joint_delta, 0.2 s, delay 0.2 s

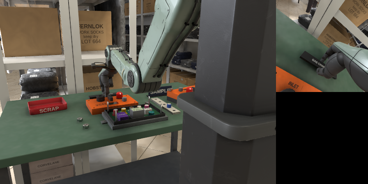R joints -3 35 70 0 -68 0, 803 59 24, -1 0 -100, 100 5 -1, 13, tips 19 33 149, 21 77 150, 8 54 76, -13 52 67. Torso joints 661. Base. Camera -326 281 367, 90 -33 -28, -34 -94 0

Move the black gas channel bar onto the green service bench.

R500496497500510501501t500499500i500501500m500500500r500500500 B500500500
